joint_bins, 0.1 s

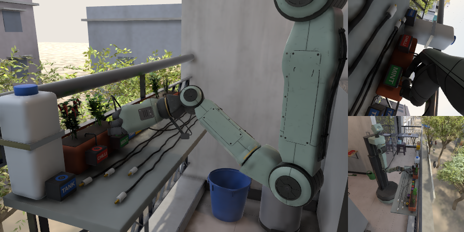R joints -3 -8 129 43 -61 -109, 567 148 77, 91 4 -42, -2 100 6, 0, tips 22 42 128, 25 68 131, 8 54 76, -14 52 67. Torso joints 536. Base. Camera -155 613 371, 68 -68 -28, -70 -71 0

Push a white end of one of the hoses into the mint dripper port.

128 129 129 126 126 130 3 128 128 128 128 128 128 128 128 128 128 128 128 128 128 128 128
